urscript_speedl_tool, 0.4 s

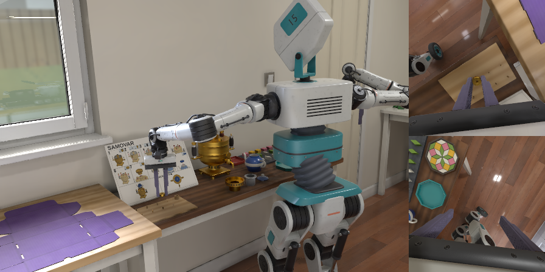R 701 432 1866, 0 100 0, 80 0 -61, 128. L -207 633 1497, -1 100 0, -98 -1 -20, 24. Base. Camera 730, -1 25 97, 100 4 0

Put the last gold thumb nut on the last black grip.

speedl(in_tool([0.000, 0.000, 0.000, 0.00, 0.00, 0.00]), a=5) # right
rq_move(0) # right
speedl(in_tool([-0.135, -0.173, -0.094, 0.00, 0.00, -0.62]), a=5) # left
rq_move(254) # left
set_base([0.000, 0.000, 0.000])
